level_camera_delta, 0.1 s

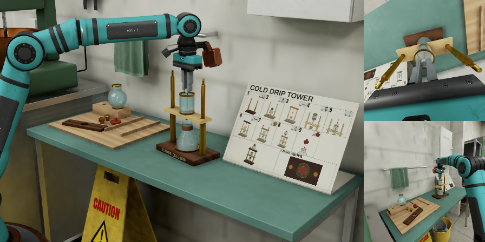R 19 427 1696, 0 100 -1, -64 1 77, 12. Camera 1466, 0 31 95, 100 0 0

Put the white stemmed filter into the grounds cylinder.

R500507500500500500488
